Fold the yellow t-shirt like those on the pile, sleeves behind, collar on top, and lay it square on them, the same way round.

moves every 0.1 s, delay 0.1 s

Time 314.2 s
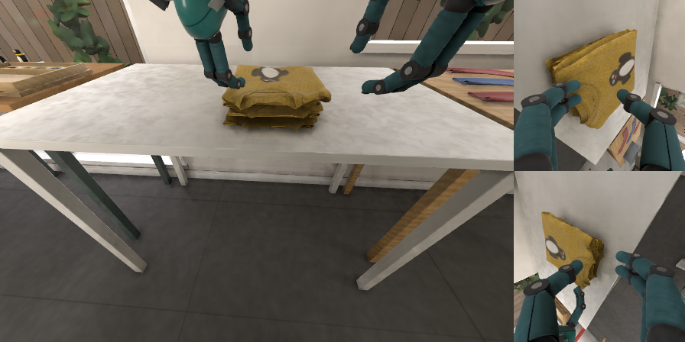C542 R534511317481582555525558422048t500467646i512532647m488531647e616443270 L490516340531573560533432566052t500535646i512466647m488466646e398462295 E503542

L486491484497500502500e488486493
L485495483497500501500e487487492
L485497482496500501500
L485500482496499502500
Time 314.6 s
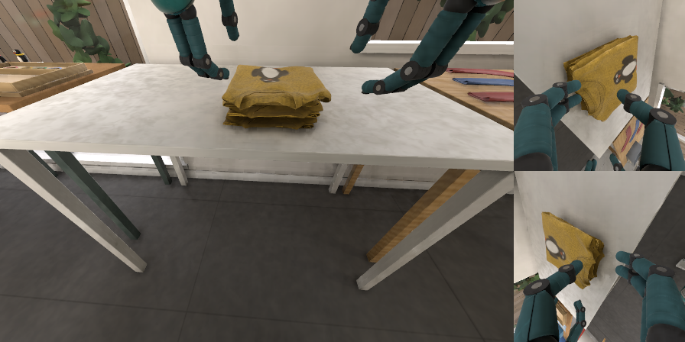C542 R534511317481582554525558422048t500467646i512532647m488531647e616443270 L484512332529577557534436569052t500535646i512466647m488466646e392457291 E503542

L485499483497499502500
L485501482496499502500
L485501482496499502500
L488500486
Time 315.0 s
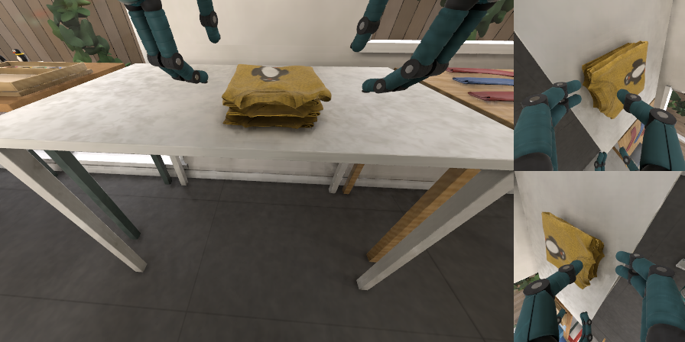C542 R534511317481582555525558422048t500467646i512532647m488531647e616443270 L478512326526580554535440572052t500535646i512466647m488466646e388455288 E503542

L491500490498500501500
L496501495
hold
L500500500
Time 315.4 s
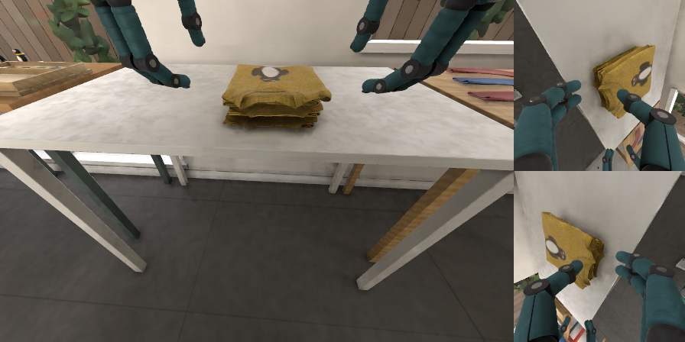C542 R534511317481582555525558422048t500467646i512532647m488531647e616443270 L474512321525582552536443574052t500535646i512466647m488466646e385454286 E503542

hold
R500499500t500496500i500504500m500504500 Lt500504500i500496500m500496500
R501497499t500488500i500512500m500512500 L499498500t500513500i500488500m500488500
R503494499499500500500t500480500i500520500m500520500 L497494499499499500500t500521500i500480500m500480500
R504491498498501499500t500477500i500526500m500526500 L495490499498499500500t500525500i500475500m500475500
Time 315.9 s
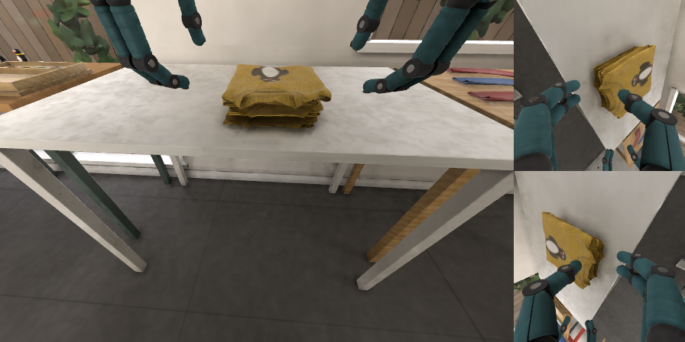C542 R535510317481582554525558422060t500460646i512538647m488538647e617442269 L474511321525582551536443574065t500542646i512460647m488459647e385453285 E503542

R505488498t500473500i500526500m500528500 L494487499t500528500i500473500m500473500
R505486498498501499500t500476500i500520500m500520500 L494486499499499501500t500519500i500481500m500481500
R506486498i500512500m500512500 L494486498498499501500i500489500
R506486498498501499500i500509499m500508499 L494486498498499501500t500506499i500494499m500494499e496485494
